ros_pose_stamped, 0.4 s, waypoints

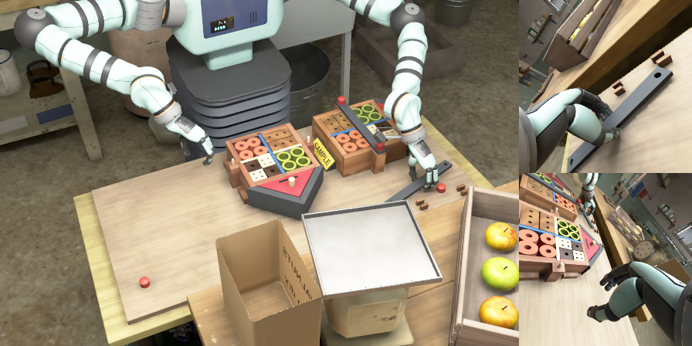R 455 -239 178, 0 0 -100, 77 64 0, 40, tips 13 13 105, 20 65 106, 5 65 106. L 629 282 35, 0 0 -100, -96 -29 0, 20, tips 13 -23 104, 20 -55 105, 6 -55 105. Base. Camera 1480 -458 1107, -68 25 -69, 38 93 -4
right_pose: {position: {x: 0.4550, y: -0.2387, z: 0.1781}, orientation: {x: -0.424, y: -0.906, z: -0.002, w: 0.000}}
right_gripper: {position: 0.0397}
right_thumb: {thumb_x: 0.0131, thumb_y: 0.0128, thumb_z: 0.1050}
right_index: {index_x: 0.0197, index_y: 0.0652, index_z: 0.1057}
right_middle: {middle_x: 0.0053, middle_y: 0.0651, middle_z: 0.1058}
left_pose: {position: {x: 0.6293, y: 0.2822, z: 0.0349}, orientation: {x: 0.804, y: -0.595, z: 0.001, w: 0.000}}
left_gripper: {position: 0.0196}
left_thumb: {thumb_x: 0.0129, thumb_y: -0.0231, thumb_z: 0.1040}
left_index: {index_x: 0.0197, index_y: -0.0553, index_z: 0.1049}
left_middle: {middle_x: 0.0057, middle_y: -0.0554, middle_z: 0.1049}
base: {forward: 0.0000, left: 0.0000, turn_left: 0.000}

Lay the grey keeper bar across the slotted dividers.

right_pose: {position: {x: 0.4547, y: -0.2387, z: 0.1783}, orientation: {x: -0.424, y: -0.906, z: -0.002, w: 0.000}}
right_gripper: {position: 0.0396}
right_thumb: {thumb_x: 0.0138, thumb_y: 0.0121, thumb_z: 0.1050}
right_index: {index_x: 0.0196, index_y: 0.0650, index_z: 0.1057}
right_middle: {middle_x: 0.0053, middle_y: 0.0652, middle_z: 0.1059}
left_pose: {position: {x: 0.6150, y: 0.2610, z: 0.1029}, orientation: {x: 0.799, y: -0.602, z: 0.002, w: -0.001}}
left_gripper: {position: 0.0049}
left_thumb: {thumb_x: 0.0138, thumb_y: -0.0331, thumb_z: 0.1020}
left_index: {index_x: 0.0191, index_y: -0.0501, index_z: 0.1036}
left_middle: {middle_x: 0.0055, middle_y: -0.0503, middle_z: 0.1030}
base: {forward: 0.0001, left: -0.0001, turn_left: 0.000}
